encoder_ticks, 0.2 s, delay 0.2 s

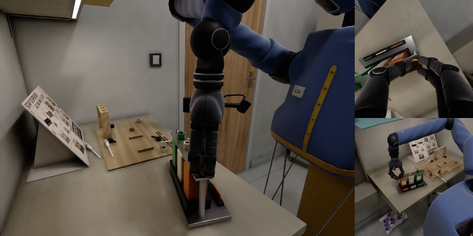R joints 116 0 -99 99 -77 24 123, 625 228 164, 1 1 -100, 40 92 1, 14, tips 0 -18 177, 15 19 178, -15 19 178. Torso joints 560. Base. Camera 752 592 401, -17 -93 -31, -98 18 0
3370,2052,923,3178,1175,2318,3450,14,0,-18,177,15,19,178,-15,19,178,560,0,0,2048

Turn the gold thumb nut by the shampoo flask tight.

3354,2051,942,3175,1152,2305,3692,0,0,-10,174,15,13,176,-15,13,176,559,0,0,2048
